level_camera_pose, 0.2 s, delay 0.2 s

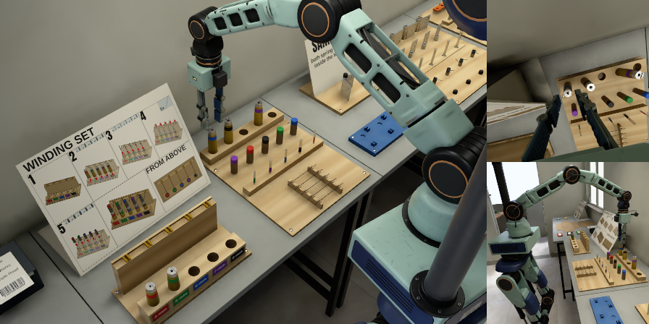R -77 904 1095, 0 100 0, 73 0 69, 36. Base. Camera 1049, 1 70 72, 100 -1 0
R481726524500600500573500569036 B500500500

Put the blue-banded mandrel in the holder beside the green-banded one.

R480726524500600500573500569036
